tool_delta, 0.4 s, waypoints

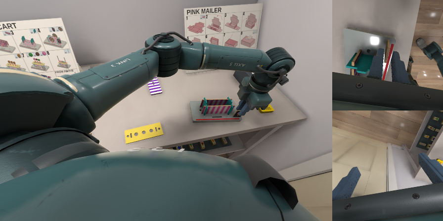R 442 134 14, 0 100 0, -67 0 74, 110. L 292 414 317, 1 100 0, 2 0 -100, 16. Base. Head 31 53. Camera 1276, 0 80 61, 100 0 0

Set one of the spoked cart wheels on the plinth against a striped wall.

R500500500500500499500 L439496458499500500510 B500500500 E500500
